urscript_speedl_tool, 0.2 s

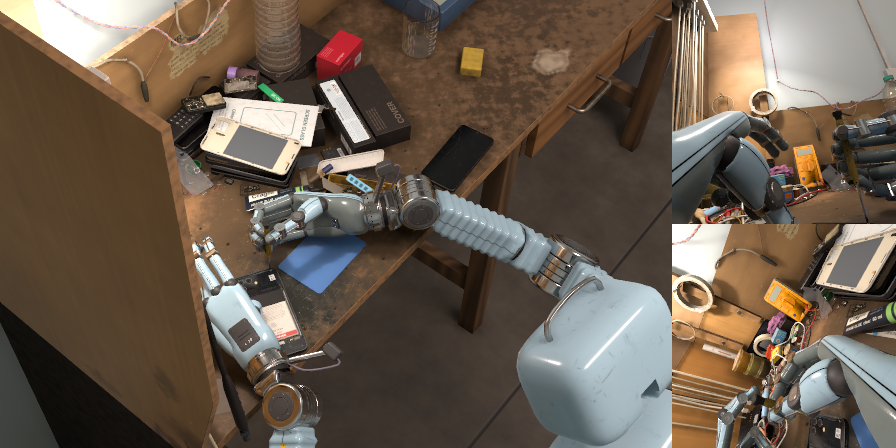R -104 1288 977, -59 -14 -80, -79 33 52, 4, tips 17 76 127, 24 94 124, 7 100 128, -11 108 123, -28 111 106. L -161 1323 919, -11 60 80, 60 68 -43, 108, tips 15 -30 126, 25 -155 128, 6 -155 127, -9 -63 72, -21 -61 62. Camera 2145, 0 79 61, 100 0 0

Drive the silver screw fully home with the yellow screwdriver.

speedl(in_tool([0.007, 0.002, -0.001, 1.01, -0.34, 0.16]), a=5) # right
rq_move(255) # right
set_thumb([0.000, 0.000, 0.000]) # right
set_index([0.000, 0.000, 0.000]) # right
set_middle([0.000, 0.000, 0.000]) # right
set_ring([0.000, 0.000, 0.000]) # right
set_little([0.000, 0.000, 0.000]) # right
speedl(in_tool([-0.001, 0.000, 0.000, 0.00, 0.00, 0.00]), a=5) # left
rq_move(0) # left
set_thumb([0.000, 0.000, 0.000]) # left
set_index([0.000, 0.000, 0.000]) # left
set_middle([0.000, 0.000, 0.000]) # left
set_ring([0.000, 0.000, 0.000]) # left
set_little([0.000, 0.000, 0.000]) # left
